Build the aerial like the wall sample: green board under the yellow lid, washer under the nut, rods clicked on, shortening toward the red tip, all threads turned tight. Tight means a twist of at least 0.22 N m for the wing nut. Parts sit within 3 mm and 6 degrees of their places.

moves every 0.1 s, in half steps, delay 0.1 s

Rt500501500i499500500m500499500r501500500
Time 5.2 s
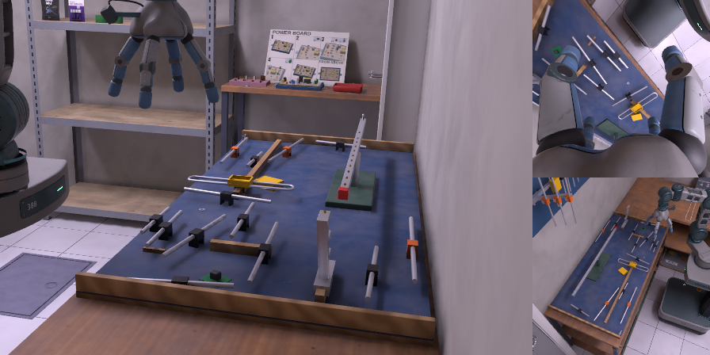C516 R454536520500600500517500599160t500407658i593500658m500593658r407500658e385480504

R500498500t500512500i488500500m500488500r512500500
hold
R500498500t500511499i489500499m500489499r511500499
R500498500t500511499i490500499m500490499r510500499
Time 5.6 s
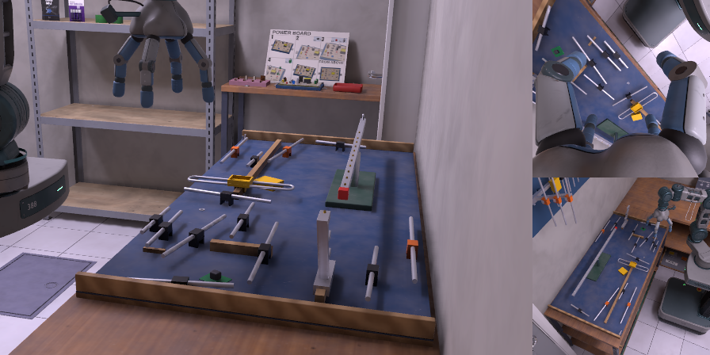C516 R454536520500600500517500599145t500418658i582500658m500582658r418500658e385480504

Rt500512500i489500500m500489500r511500500
Rt500512500i488500500m500488500r512500500
Rt500513500i488500500m500488500r512500500
Rt500512500i488500500m500488500r512500500
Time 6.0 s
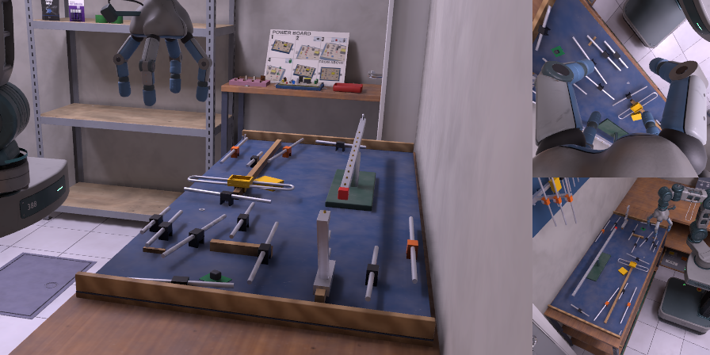C516 R454535520500600500517500599118t500433657i569500658m500569658r431500658e385480504

R500498500t500512500i488500500m500488500r512500500
R500488500t500512500i488500500m500488500r512500500e499488506
R500472500t500512500i488500500m500488500r512500500e499470506
R500458502t500512500i488500500m500488500r512500500e500458502
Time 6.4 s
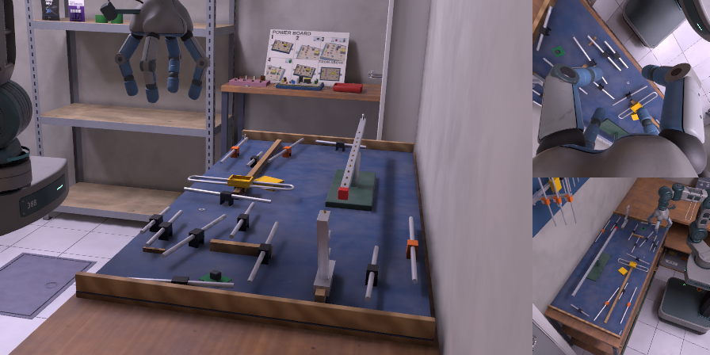C516 R454533520500600500517500599084t500451657i553500658m500553658r447500658e385477505

R500454500t500505500i488500500m500488500r512500500e500456500
R500460500t500504500i495500500m500495500r505500500e500460500
R500476500t500501500e500474500
Rt500510497i487500496m500487496r513500496e500492500
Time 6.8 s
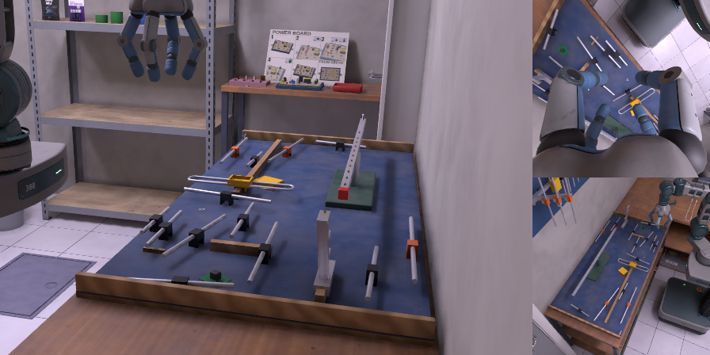C516 R454525520500600500517500599068t500458657i544500658m500544658r456500658e385469505

Rt500505499i491500498m500491498r509500498
Rt500511497i481500495m500481495r519500495
R500498502t500495502i505500502m500505502r495500502
hold
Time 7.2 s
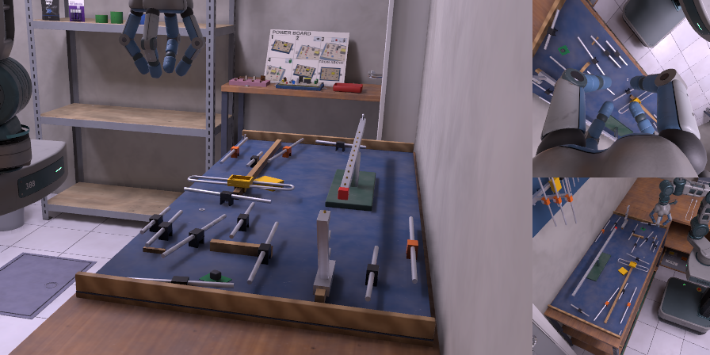C516 R454525520500600500517500599045t500467655i530500654m500530654r470500654e385469505

B496500504
B486500517
B472499535
R495496503 B459498551
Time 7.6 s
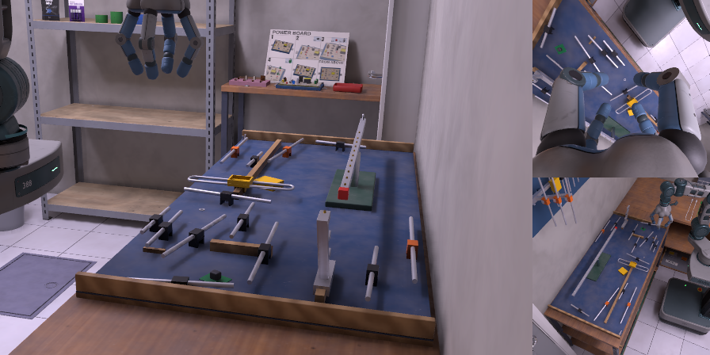C516 R451525524500600500513500599063t500459658i541500657m500541657r459500657e383469506

B451497560
B449497561
R500498500 B452497557
B460498547
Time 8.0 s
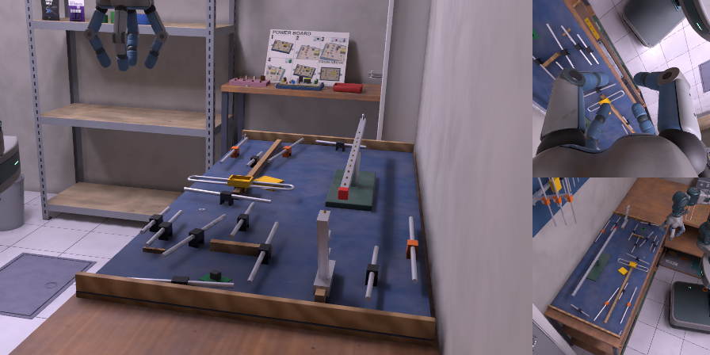C516 R431525546500600500495500600063t500459658i541500658m500541658r459500658e368469515

B472499532
B486500514
R505504497 B498500507
B506500515
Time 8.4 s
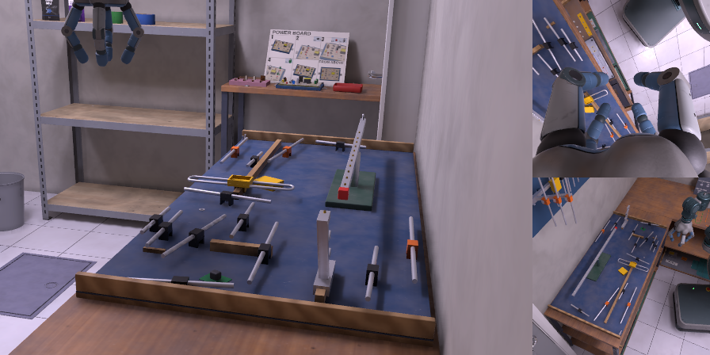C516 R420524554500600500487500599063t500459658i541500658m500541658r459500658e358469520

B511500530
B516500544
R500500502 B519501555
R502500502 B522501564
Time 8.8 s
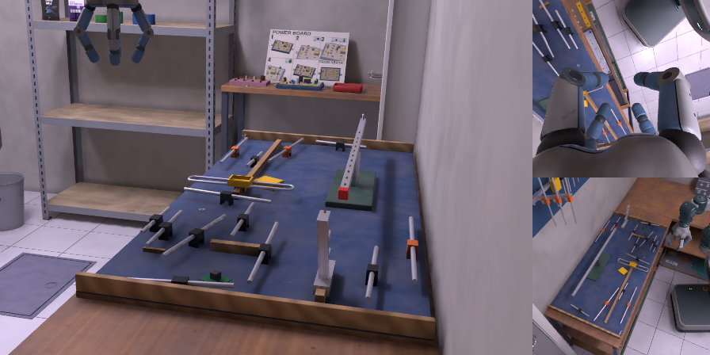C516 R424525569500600500475500597063t500459658i541500658m500541658r459500658e367469527

B525501570
B526502573
B526502576
B526502573
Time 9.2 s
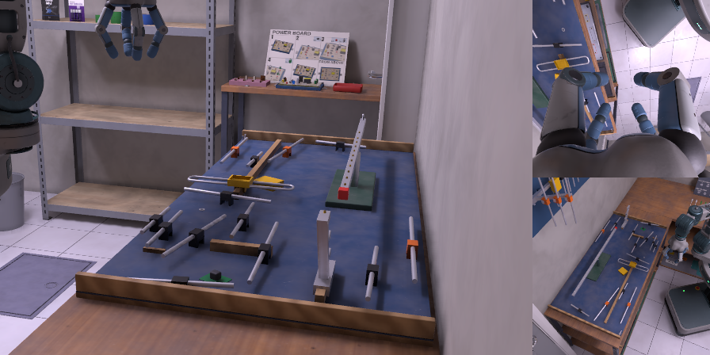C516 R426525596500600500454500589063t500459658i541500658m500541658r459500658e380469542

B525502569
R500500500 B523501564
B520501555
B516501545
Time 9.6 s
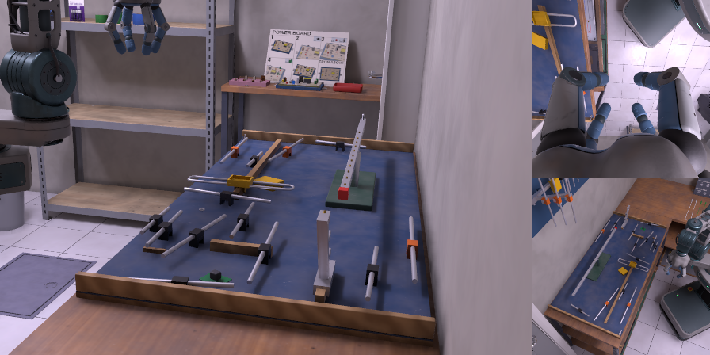C516 R424525618500600500440500580063t500459658i541500658m500541658r459500658e387469555

B512501534
R500500498 B507500520
B503500506
R501500496 B503500494
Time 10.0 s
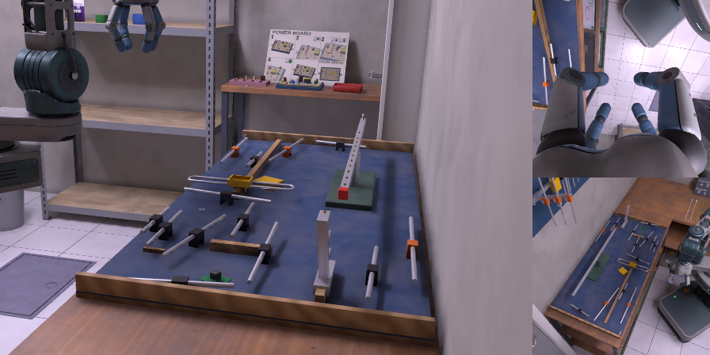C516 R421525629500600500432500574063t500459658i541500658m500541658r459500658e390469565

B506500483
B510500473
B514500465
R502500498 B517500456
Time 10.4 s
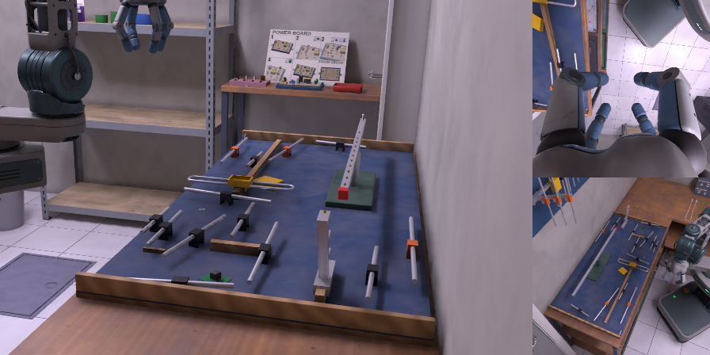C516 R429525625500600500438500578063t500459658i541500658m500541658r459500658e394469563

B520499448
B524499440
B526499435
B528498430
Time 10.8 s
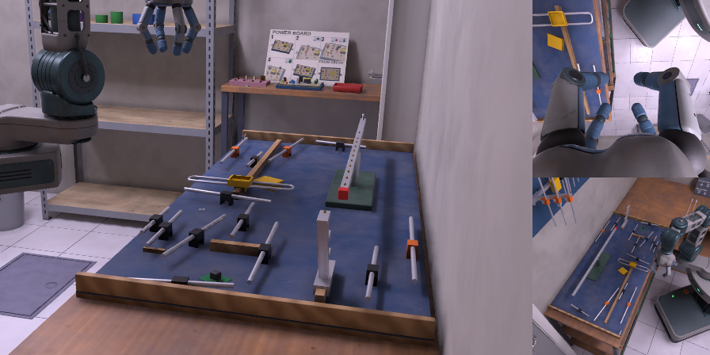C516 R448525614500600500453500588063t500459658i541500658m500541658r459500658e402469559

R500500498 B530498425
B532498423
B532498421
B532498420
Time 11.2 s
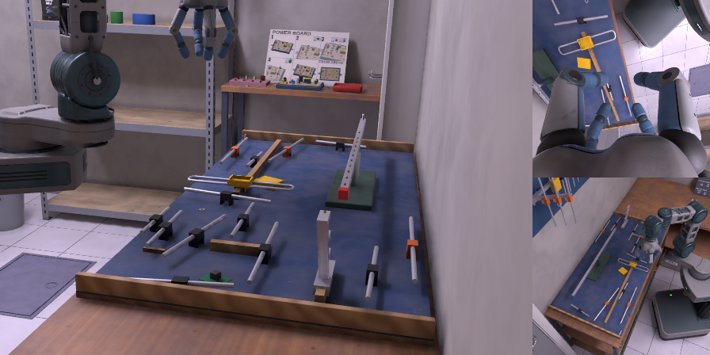C516 R468525597500600500472500596063t500459658i541500658m500541658r459500658e410469554

B532498421
B531498423
B530498426
B528498431
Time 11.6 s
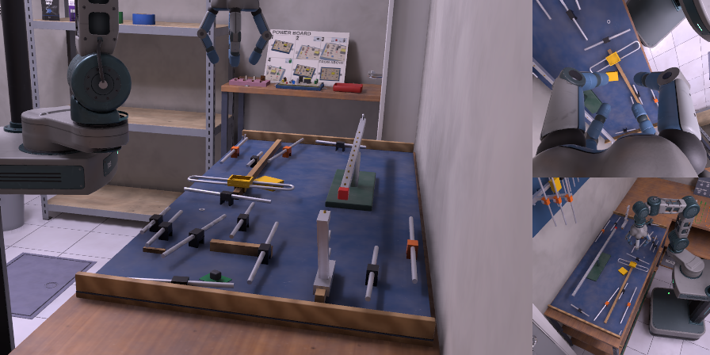C516 R487525570500600500498500600063t500459658i541500658m500541658r459500658e421469542

B525498437
B523498444
B520498452
R500500502 B516499461
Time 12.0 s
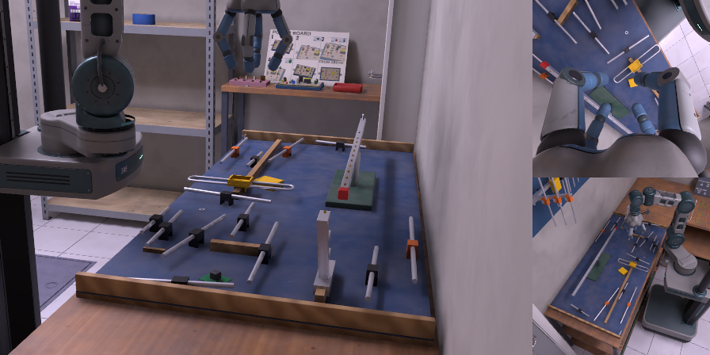C516 R495525551500600500514500599063t500459658i541500658m500541658r459500658e425469535

B513499471
B509499479
B505499488
R500498502
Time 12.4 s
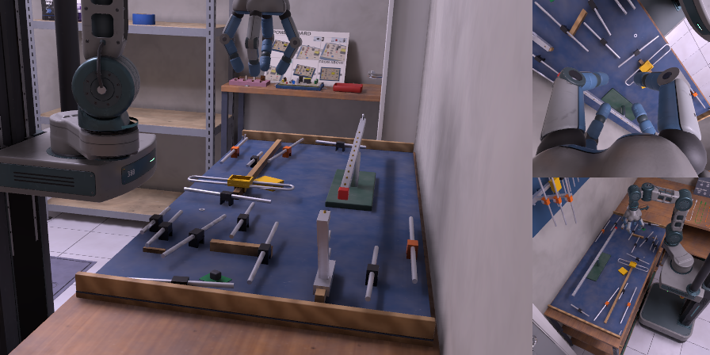C516 R498525540500600500523500597063t500459658i541500658m500541658r459500658e428469530

hold
hold
hold
R500500500 B500500500
R503508507
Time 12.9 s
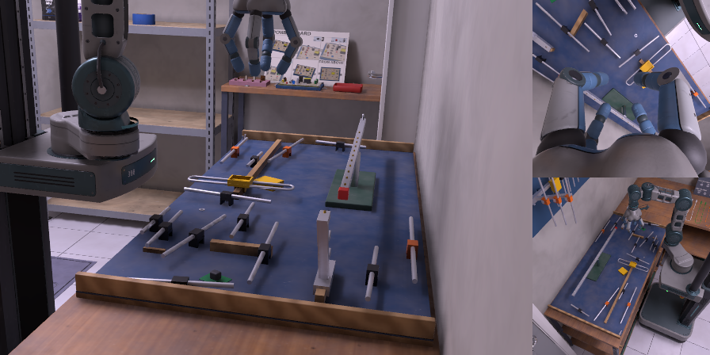C516 R498525541500600500523500597063t500459658i541500658m500541658r459500658e428469530

R508528522502500500500
R512556541504500501500
R514584562506500501500
R509608575506500501500
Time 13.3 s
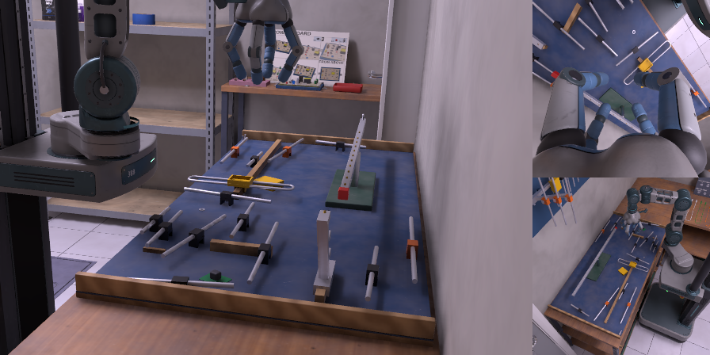C516 R500533547499600502523498597063t500459658i541500658m500541658r459500658e431469531

R498626579506500501500e529500526
R483636574e529500530
R469632563500500500500e529500530
R458620545496498499500e525500527
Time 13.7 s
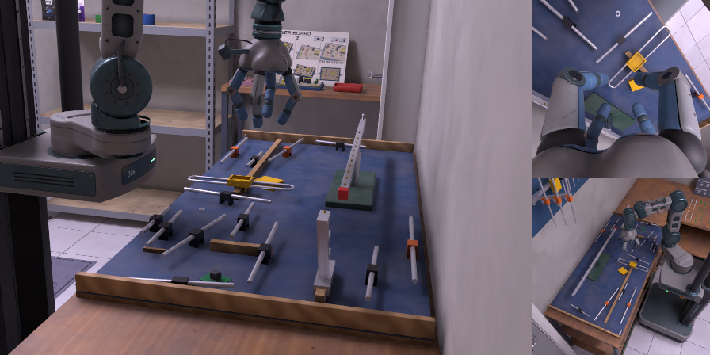C516 R500557562498600505523496597063t500459658i541500658m500541658r459500658e436469536

R458600528495498497500e520500524
R462578515495498495500e515500519
R471552504497498495500
R484526501498498498500
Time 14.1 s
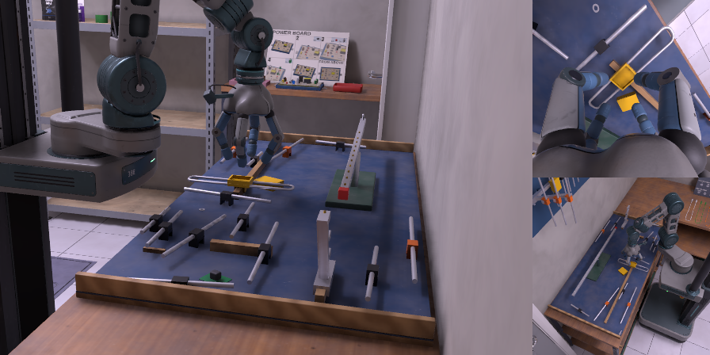C516 R491579568499600501521499598063t500459658i541500658m500541658r459500658e442469541

hold
hold
hold
R498508500
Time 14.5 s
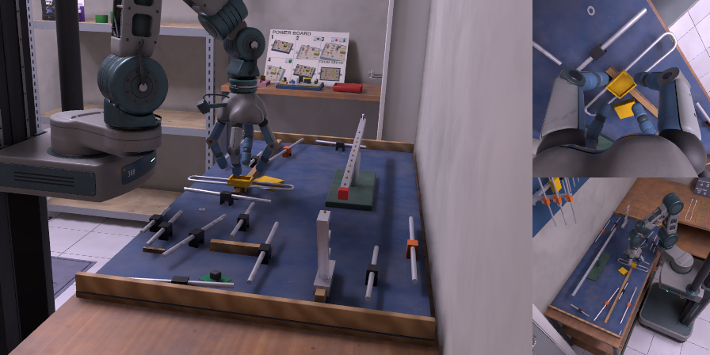C516 R489582569500600500520500598063t500459658i541500658m500541658r459500658e442469542

R496520499
R496530499
R498532500e525508507
R500526500e520508504
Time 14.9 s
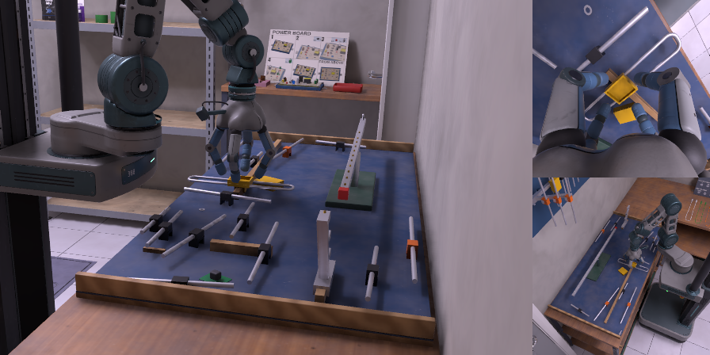C516 R489588569500600500521500598063t500459658i541500658m500541658r459500658e446470544

R500518498e514508503
R500510500
hold
hold
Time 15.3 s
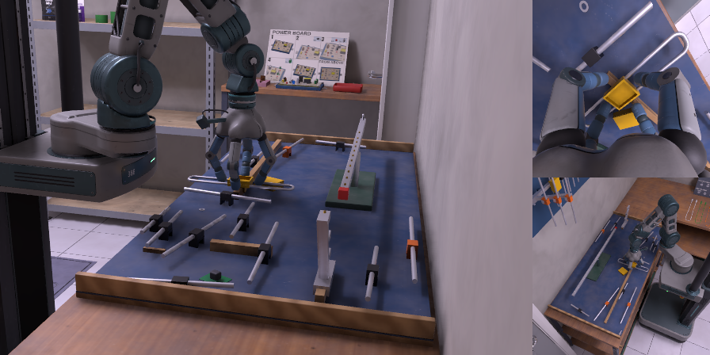C516 R489590568500600500521500598063t500459658i541500658m500541658r459500658e448471544

Rt500506500i495500500m500495500r505500500
hold
Rt500506500i495500500m500495500r505500500
Rt500506500i495500500m500495500r505500500
Rt500506500i495500500m500495500r505500500
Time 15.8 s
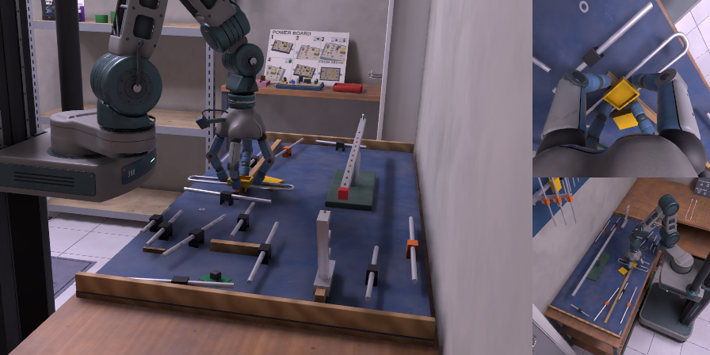C516 R489590568500600500521500598052t500465658i536500658m500536658r464500658e448471544

Rt500506500i495500500m500495500r505500500
Rt500506500i495500500m500495500r502500500
Rt500506500i500500499m500495500r500500499
Rt500501500m500495500
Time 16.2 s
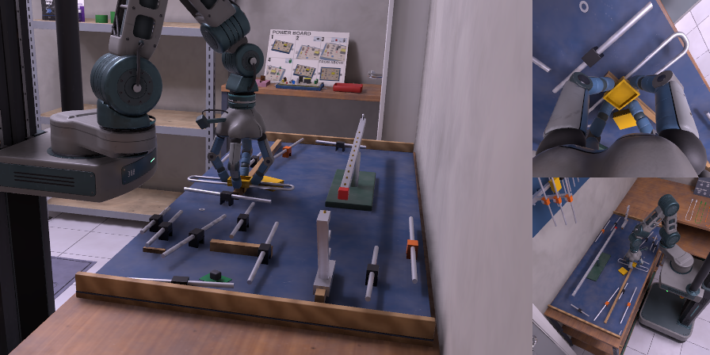C516 R489590568500600500521500598039t500472658i533500658m500530658r466500658e448471544

Ri500500499m500498500
Rt500506497i491500498m500493497r509500498
Rt500512495i484500495m500486494r515500495
Rt500514494i479500492m500481491r520500493
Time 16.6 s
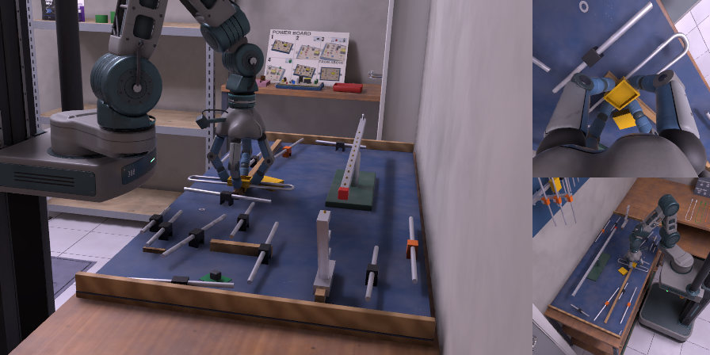C516 R489590568500600500521500598036t500474658i532500657m500528658r467500657e448471544

hold
hold
R500488500
R502478500
R511472508
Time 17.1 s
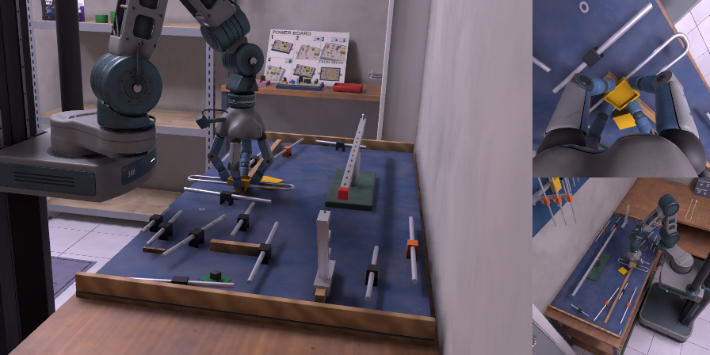C516 R489590568500600500521500598034t500474657i531500657m500528657r468500657e447471544

R521470516
R541462531
R558450544
R574442556
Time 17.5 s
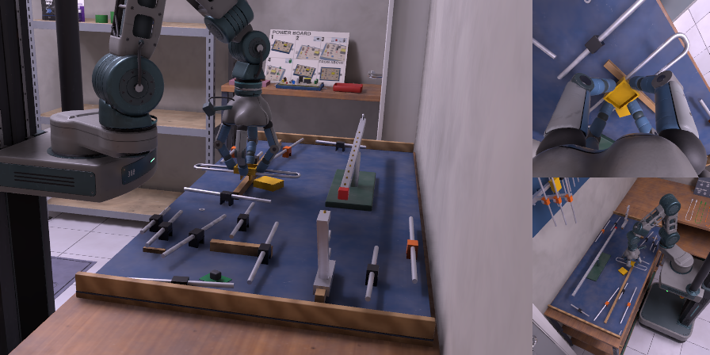C516 R494583572500600500521500598034t500474657i531500657m500528657r468500657e446470544

R582440561
R585440564
R587442564
R591452565
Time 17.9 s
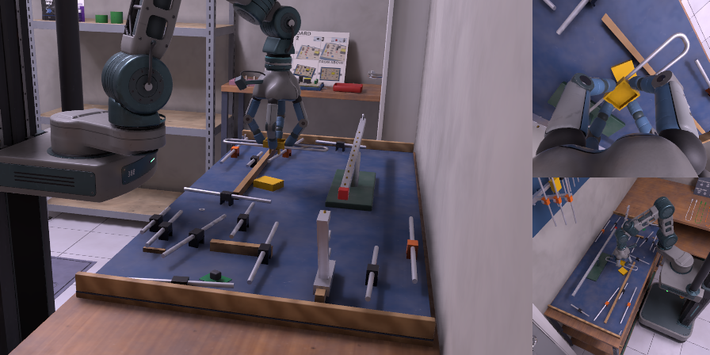C516 R512568586500600500521500598034t500474657i531500657m500528657r468500657e458472554

R597464564
R604480562
R609490559
R611498557
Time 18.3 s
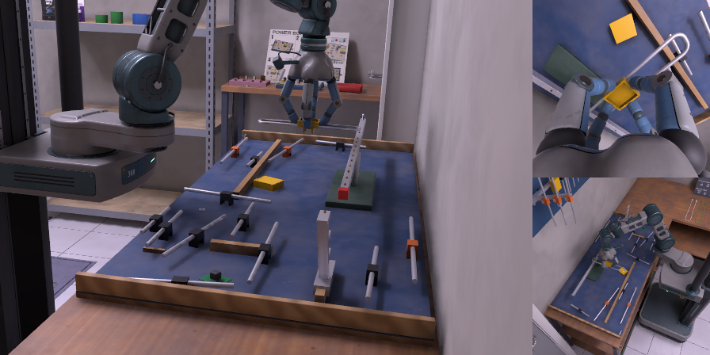C516 R534561599499600500521500598034t500474657i531500657m500528657r468500657e475480567

R607500554
R596504548
R582504539
R558506528
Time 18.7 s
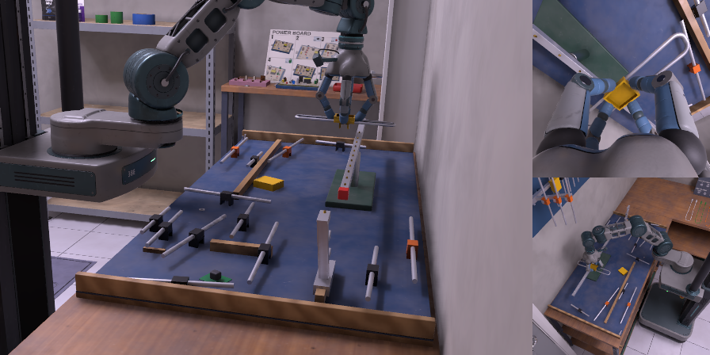C516 R553561609499600500520500598034t500474657i531500657m500528657r468500657e489490578

R535508517
R517506507
hold
hold
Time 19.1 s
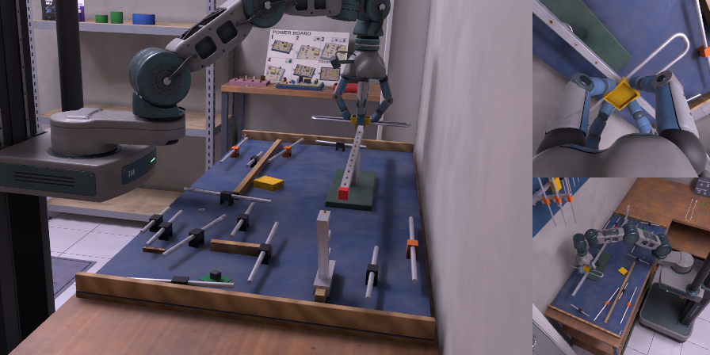C516 R562562613499600500520500598034t500474657i531500657m500528657r468500657e496498584

hold
R498502500
R496506499
R494508499
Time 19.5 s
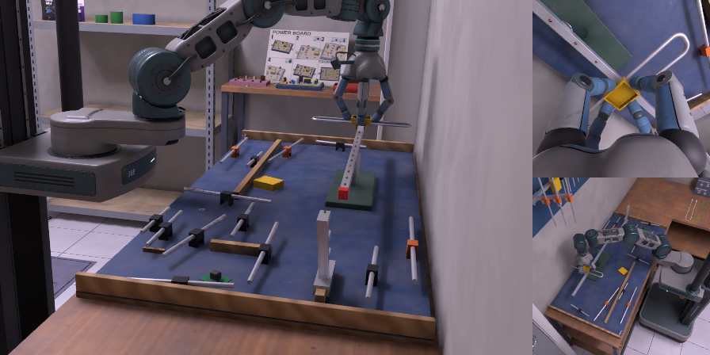C516 R561563613500600500521500598034t500474657i531500657m500528657r468500657e495497584

R494508499
R496510499
R500510500
R500512500
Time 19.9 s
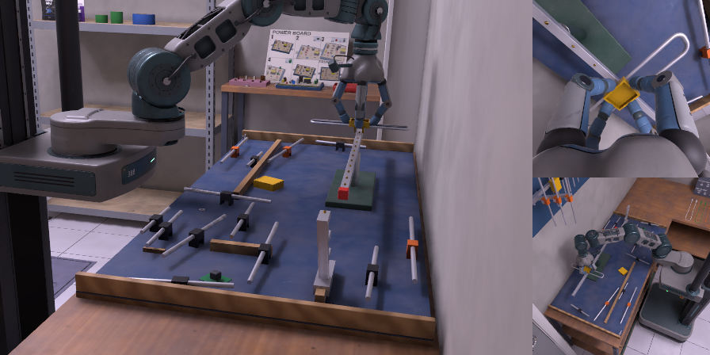C516 R561565613500600500521500598034t500474657i531500657m500528657r468500657e495497583

R500512500
R498512500
R498510500e501506496
R498512500e501506496
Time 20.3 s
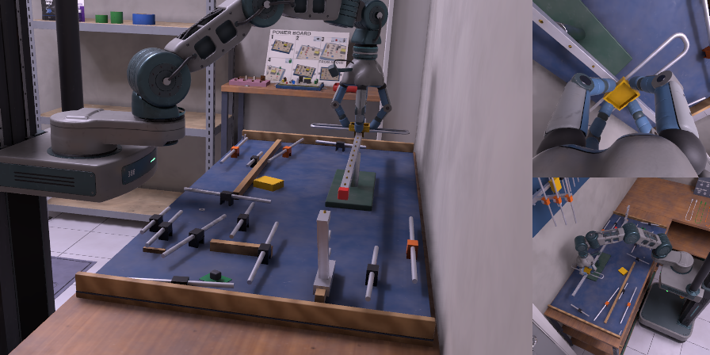C516 R561567613500600500521500598034t500474657i531500657m500528657r468500657e495497583

R500516500e502506498
R500520500e502506498
Re504506501
hold
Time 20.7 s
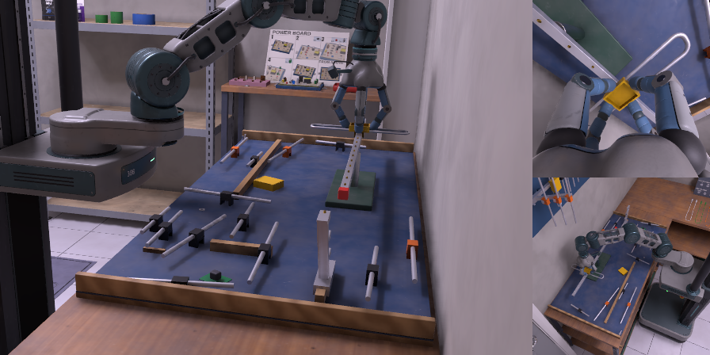C516 R561568613501600501521499598034t500475657i531500657m500528657r468500657e495498582

hold
R498508502t500508497i488500496m500489496r512500496
R498502502t500501499i498500499m500498499r502500499
R498500502t500498500i502500500m500502500r498500500
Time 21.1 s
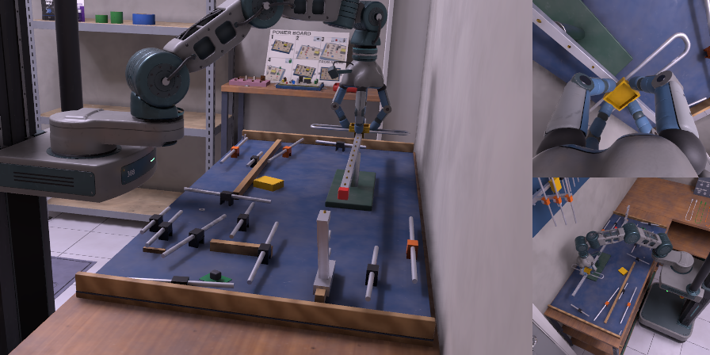C516 R561568613501600501521499598034t500474657i531500657m500528657r468500657e495498583

Rt500496500i504500500m500504500r497500500
Rt500490500i508500500m500508500r493500500
R500500500t500485500i511500500m500512500r488500500
Rt500489500i506500500m500509500r490500500
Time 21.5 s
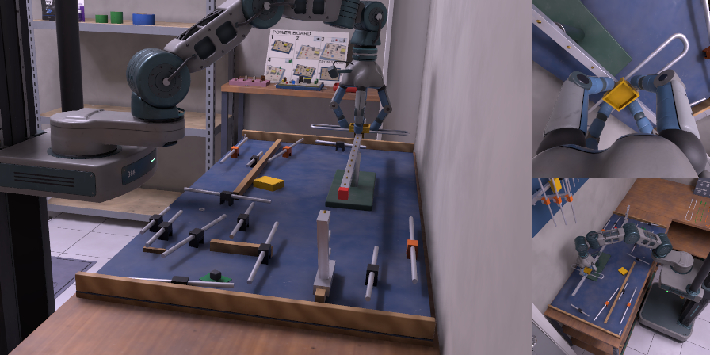C516 R560568613500600500520500598049t500466657i537500657m500534657r462500657e495498583

Rt500495500r498500500
R500496500r503500500
R500484500
R497472495
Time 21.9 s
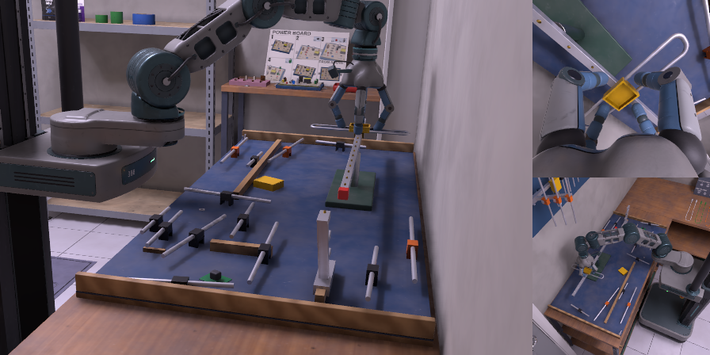C516 R561567613500600500521500598064t500458657i542500657m500541657r457500657e495498583

R489464482
R478464459498502500500t500508500i492500500m500492500r508500500
R462468427500506500500t500512500i489500500m500489500r512500500
R448476402500508500500t500512500i489500500m500489500r512500500
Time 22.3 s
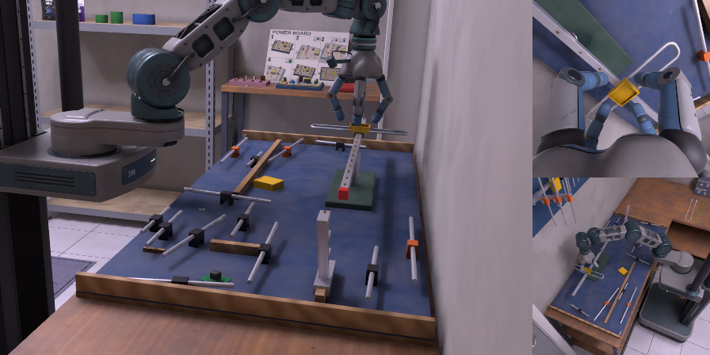C516 R557560607501600500521500598056t500463657i538500657m500538657r462500658e489490576

R441486386500508500500t500504500i493500500m500493500
R437496385500510502500t500504499i494500498m500494498r506500498
R437502385500510502500t500504500i496500500m500496500r504500500
R438506383500510502500t500501500i499500500m500499500r502500500
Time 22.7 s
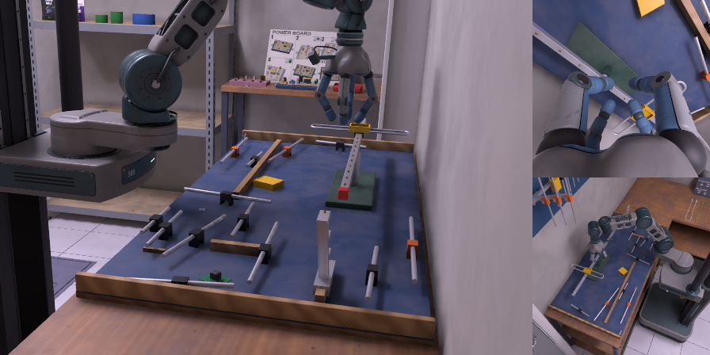C516 R546558587501600500527500596039t500471657i529500657m500529657r472500657e479481562

R436510383500510502500t500504498i493500498m500492498r508500497
R435516385500510502500t500499500i501500500m500501500r499500500
R437520385500510502500t500504499i495500498m500495498r505500498e440486433
R437522385500510502500t500508498i490500496m500490496r510500496
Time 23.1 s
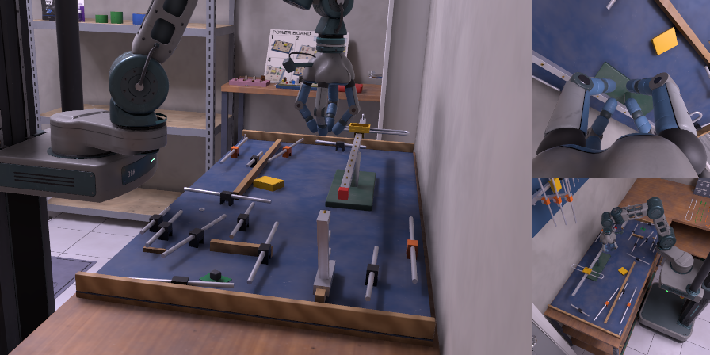C516 R531561559501600500535500594032t500474656i525500656m500524656r476500656e461474543

R437526385500512502500t500511495i485500493m500485493r515500493
R439528388500512500500t500497501i505500502m500505502r495500502
R441530388500510500500t500493504i509500505m500510505r489500505
R439532386500510502500t500493504
